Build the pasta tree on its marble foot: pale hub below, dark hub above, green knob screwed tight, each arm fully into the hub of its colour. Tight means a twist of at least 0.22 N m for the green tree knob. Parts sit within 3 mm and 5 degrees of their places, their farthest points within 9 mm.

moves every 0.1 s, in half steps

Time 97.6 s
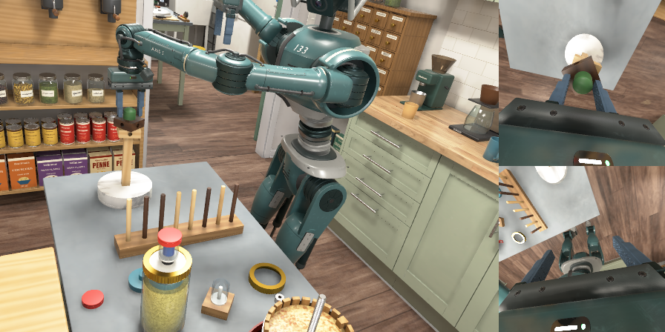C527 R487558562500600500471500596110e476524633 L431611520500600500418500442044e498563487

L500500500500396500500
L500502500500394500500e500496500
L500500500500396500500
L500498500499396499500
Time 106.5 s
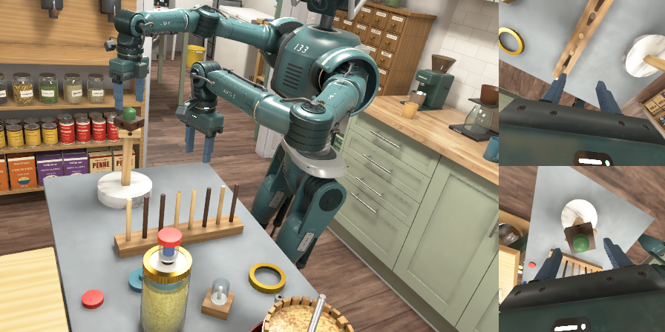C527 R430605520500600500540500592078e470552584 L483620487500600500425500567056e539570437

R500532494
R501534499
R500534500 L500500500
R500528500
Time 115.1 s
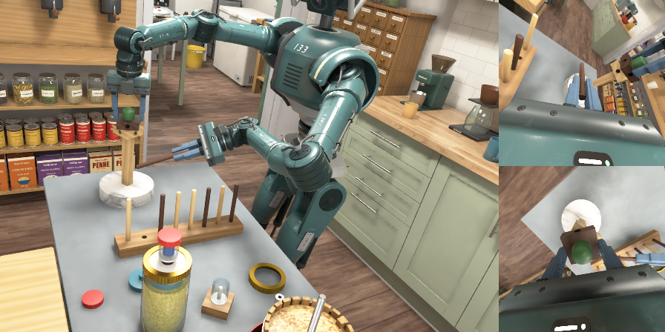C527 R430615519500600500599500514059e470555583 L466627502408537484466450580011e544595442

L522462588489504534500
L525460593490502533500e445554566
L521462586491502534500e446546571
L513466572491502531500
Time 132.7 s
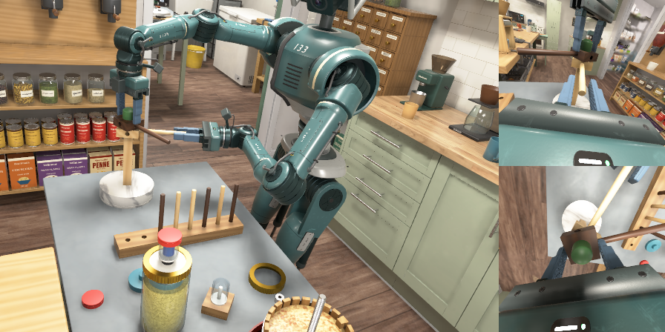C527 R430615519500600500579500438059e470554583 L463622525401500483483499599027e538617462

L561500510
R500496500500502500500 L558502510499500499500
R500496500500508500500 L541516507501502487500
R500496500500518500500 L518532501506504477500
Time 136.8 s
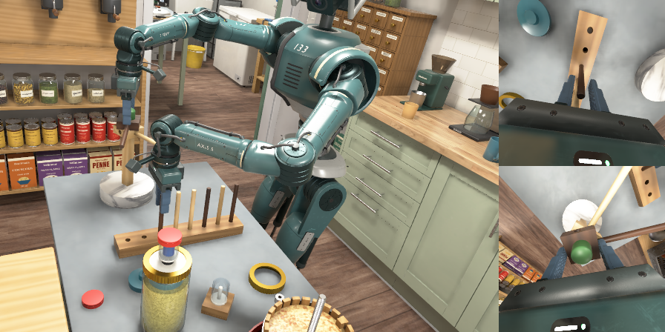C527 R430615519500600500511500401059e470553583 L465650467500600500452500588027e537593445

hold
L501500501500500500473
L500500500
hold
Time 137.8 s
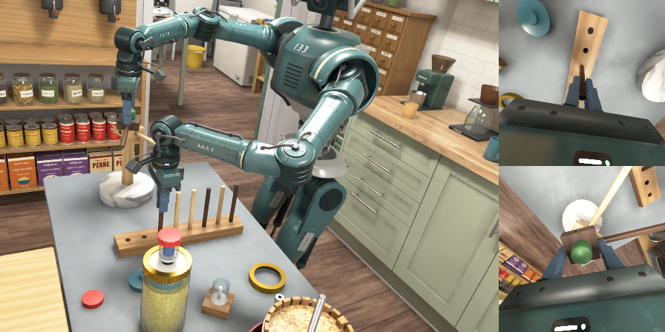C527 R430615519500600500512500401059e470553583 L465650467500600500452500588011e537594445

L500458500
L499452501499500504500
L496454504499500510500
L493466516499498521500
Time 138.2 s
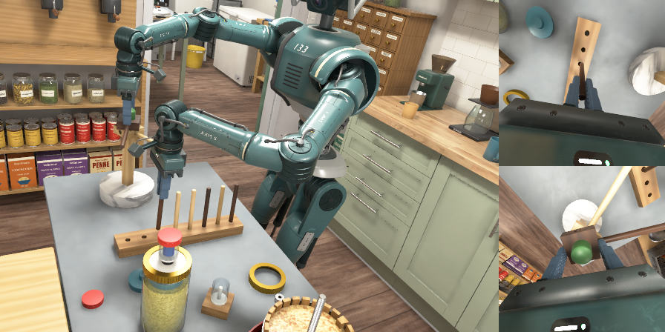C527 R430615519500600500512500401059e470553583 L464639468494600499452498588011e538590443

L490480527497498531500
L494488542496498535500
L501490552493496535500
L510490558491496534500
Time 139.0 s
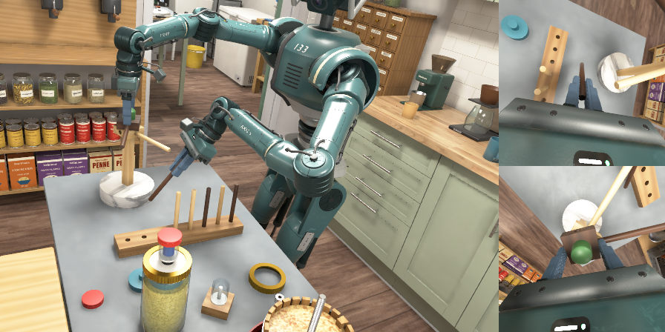C527 R430615519500600500512500401059e471553582 L468635488447584487452483586011e548596441

L514494542494498537500
L510496538496500535500
L503496537499500535500
L497494537500500537500
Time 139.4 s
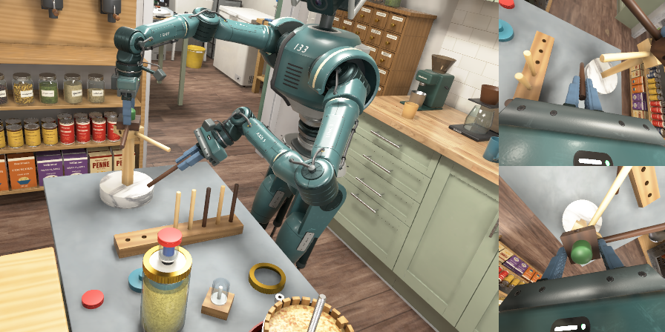C527 R430615519500600500512500401059e471553582 L470634498424563485458471586011e552603443

L496490538500500537500
L496486544503500537500
L497482548504502538500e501534524
L500474554503502537500e496534530
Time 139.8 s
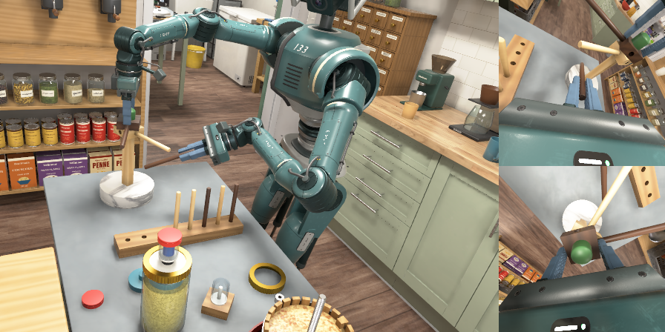C527 R430615519500600500512500401059e471554582 L469631508409540486469459586011e553611448

L506464559504500535500
L511454562504500535500
L515450561500500537500
L511454551497498537500
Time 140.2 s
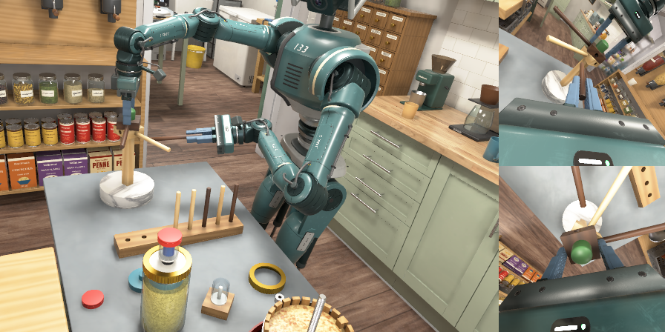C527 R430615519500600500512500401059e471553582 L471621522402514487481451585011e552620457

L501460538497498534500
L487476518497498523500
L477490503497500511500
hold
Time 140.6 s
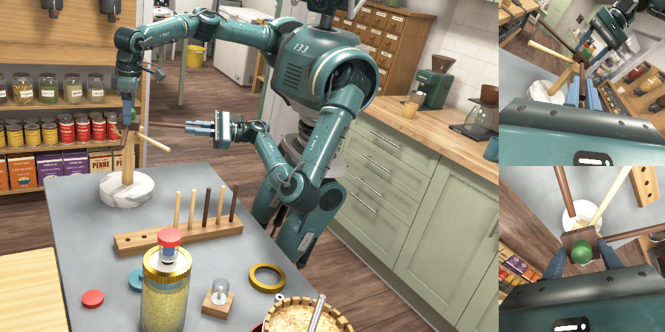C527 R430615519500600500512500401059e471553582 L469616525401500485487450586011e549623463

L496500499
hold
hold
L492498500501498499500
L483498500501496499500
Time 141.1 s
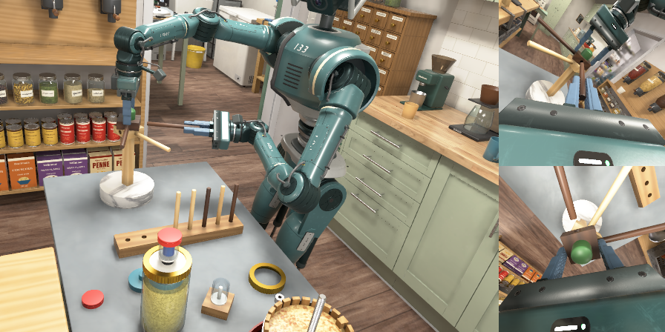C527 R430615519500600500512500401059e471553582 L468616525401500485487450586011e548623463

L479498499
L480500497
L484500499
L487500499
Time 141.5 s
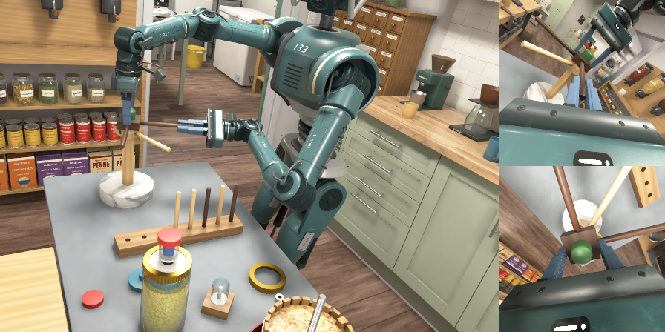C527 R430615519500600500512500401059e471553582 L463616525401500484486450585011e546623464

L487500499
L489498497
L492498497
hold
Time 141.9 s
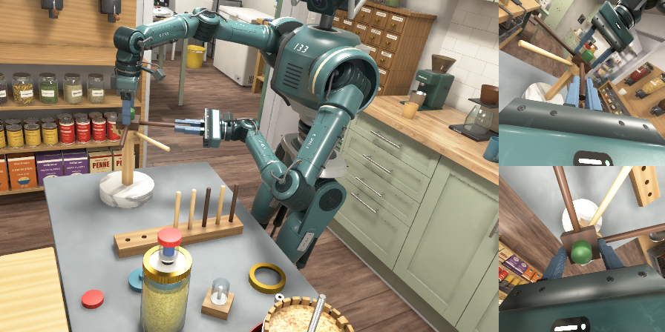C527 R430615519500600500512500401059e471553582 L461616524401501484486450585011e545622464

hold
L489500497e489494497
L480500494
L476500496
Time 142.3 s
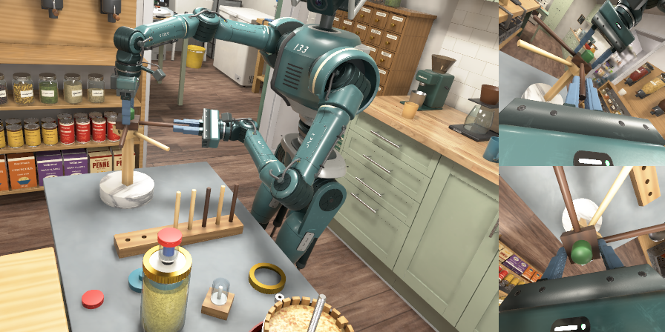C527 R429615519499600500512500401059e471554582 L460616524401500484486450585011e544621464

L475500494
hold
hold
hold
L497498497
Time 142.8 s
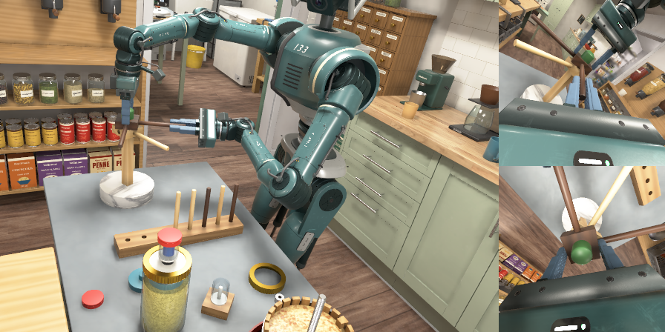C527 R429615519499600500512500401059e471554582 L458616524401500484486450585011e543621464

L503498497
L508500500
L511500500
L510498501
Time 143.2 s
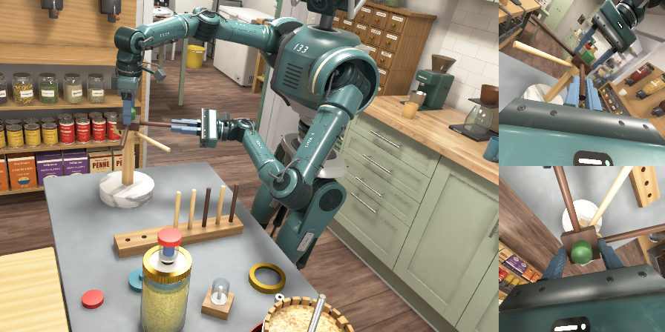C527 R430615519500600500512500401059e471553582 L459616524401501484486450585011e544621464

hold
hold
L503500500
L503500500500502500516
hold
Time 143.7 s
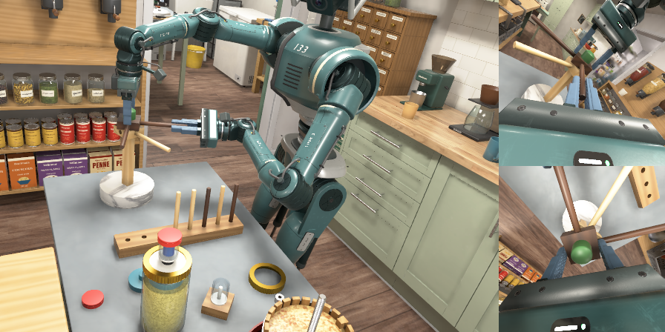C527 R430615519500600500512500401059e471553582 L459616524401501485486450585011e544621463

L503500500
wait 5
L500500500
hold
hold
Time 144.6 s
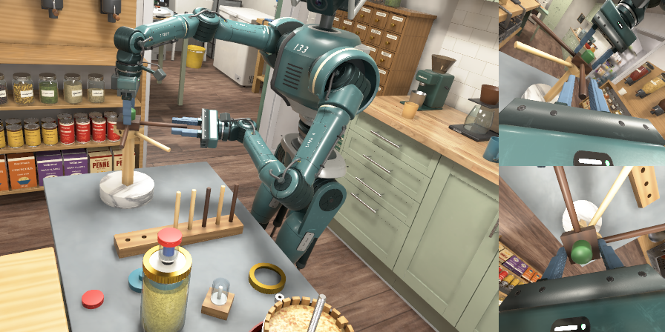C527 R430615519500600500512500401059e471554582 L460616524401501485486450585027e544621463

L520500503
L541498507
L555498510
L559500511
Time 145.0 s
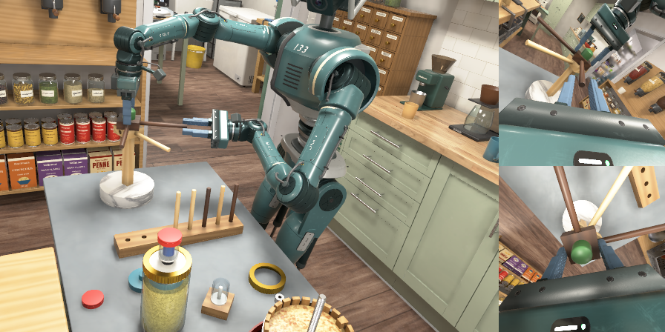C527 R430615519500600500512500401059e471554582 L469616525401501485486450586027e548623463

R500496500501508501500 L541510513504506490500
R500496500501518501500 L516520516509514480500
R500496500500526500500 L494534514510516473500e494484483
R500496500500532500500 L479544510510514470500e484482484
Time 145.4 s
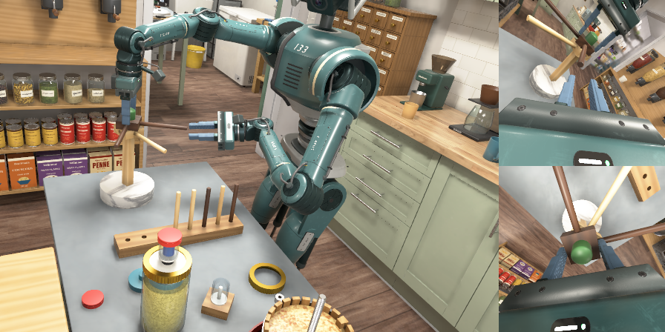C527 R430615519500600500503500400059e471553582 L472621528401515493487447584027e550622461

R500496500500536500500 L473548501511512469500
R500496500501536501500 L479544490511510466500
R501494501501536501500 L489536475510506465500
R501494501500536500500 L497530460510504465500
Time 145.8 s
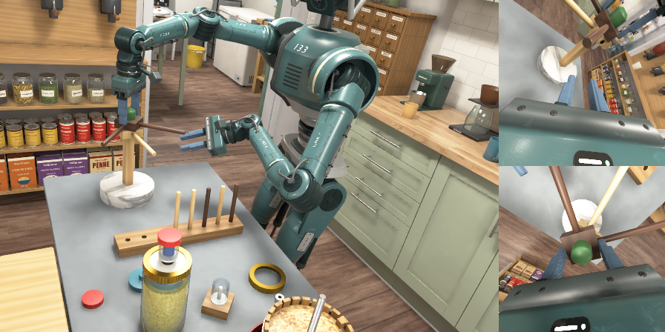C527 R430615519500600500479500402060e471553582 L467630526408539502479445581027e548617456

R499494501500536500500 L506522449510502465500
R500494500500534500500 L511514443507500465500
R501494499500534500500 L516510439507498465500
R503492500500536500500 L516504439509496466500
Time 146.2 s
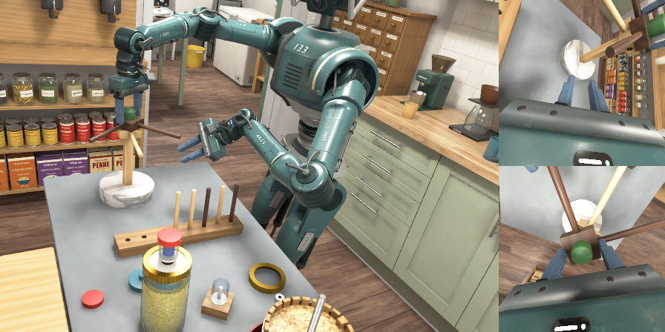C527 R430615519500600500454500411060e471553582 L469634512424564506462448576027e551607446

R501492501500536500500 L514502438509496463500
R500492500500532500500 L510502439509494463500
R500492500501528501500 L506500443510494465500
R501492501501522501500 L502500445510492465500
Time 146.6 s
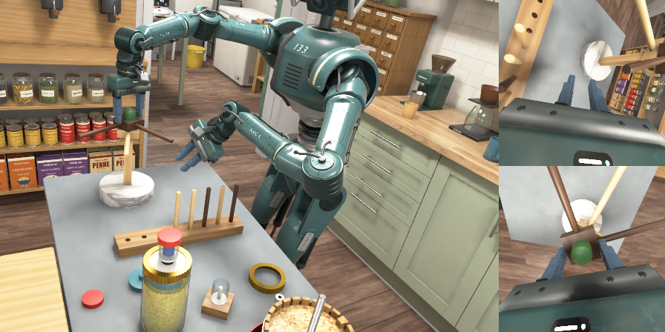C527 R430615519499600500437500422060e471553582 L470634498443582509446455571027e553596439

R501492501501514499500 L496500450509492466500
L492500452510492465500
R500492500500504500500 L490498453510492465500
L490498450510492465500
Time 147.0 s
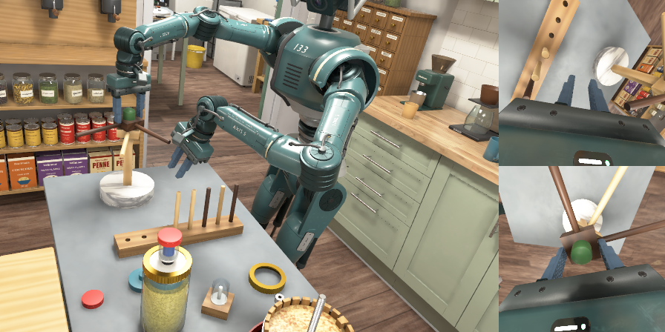C527 R430615519500600500434500424060e471553582 L468634487466593512431466564027e549590438

L490496450510492467500
L493496450510492467500
L499494450511492466500
L504492451511492466500
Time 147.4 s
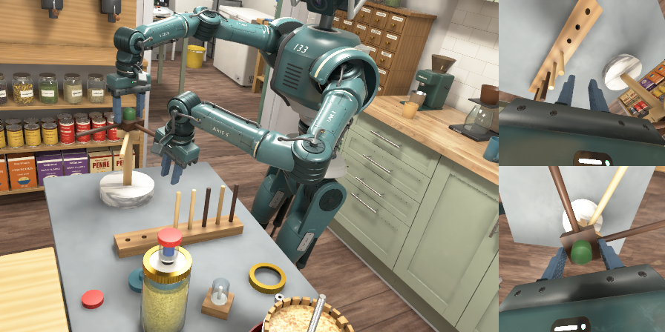C527 R430615519500600500434500424060e471553582 L467633476490598520420481557027e544588439

L511492452510494467500
L516494456510494467500
L517502469510494467500
L518512484509496472500
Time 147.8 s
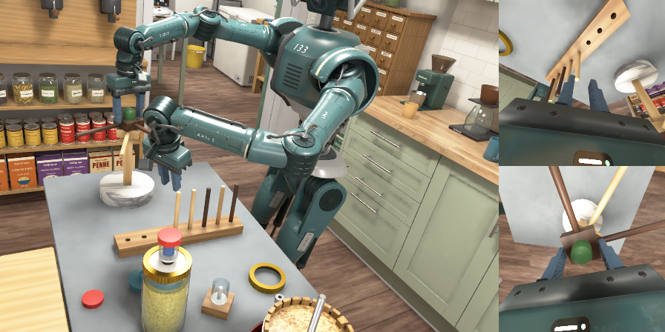C527 R430615519500600500434500424060e471553582 L470633468514595528415497553027e538586441

L514522500504498484500
L510530507
L506522506
hold
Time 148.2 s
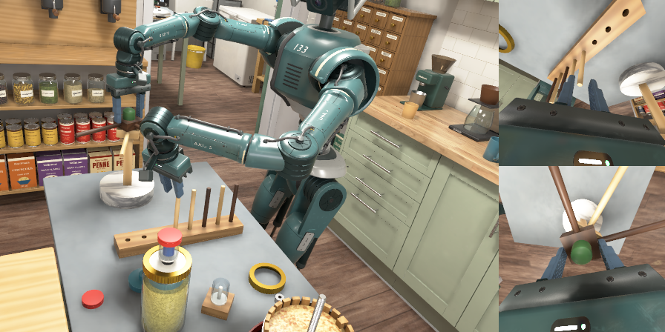C527 R430615519500600500434500424060e471553582 L472638469518594529415500552027e537588442

hold
R501494501500498500500 L504514507
R501494501500494500500 L507532513
R501496501500492500500 L510542516500502500500
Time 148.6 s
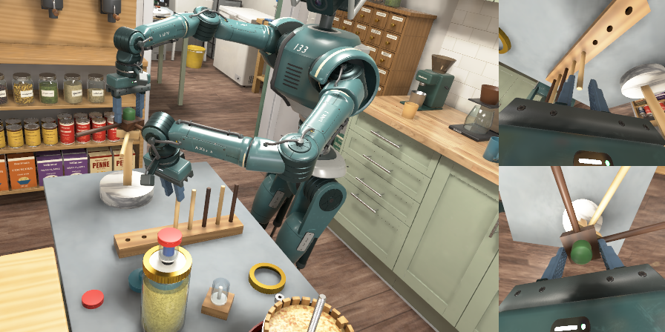C527 R430615519500600500437500423060e471553582 L473642470518594529415500552027e538590443

R501496501500492500500 L511544514
L510540513
L508536511e504508501
L504520507
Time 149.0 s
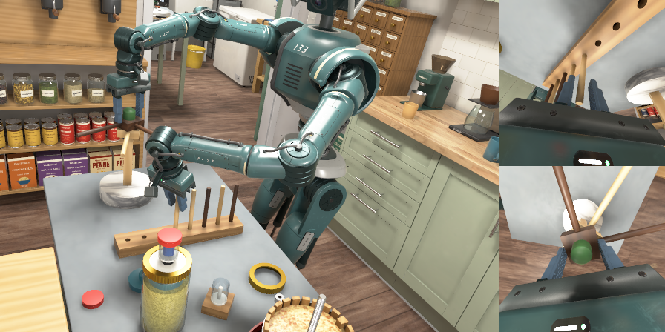C527 R430615519500600500439500421059e471553582 L475651473518594529415500553027e539593443

hold
hold
L500500500500500500473
hold
hold
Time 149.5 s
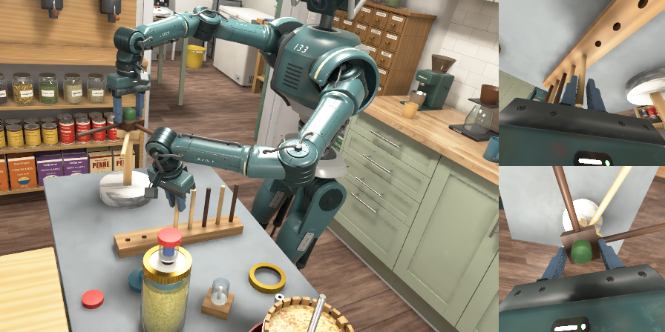C527 R430615519500600500439500421059e471553582 L475651473518594529415500553019e539593444

hold
hold
hold
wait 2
L500478500
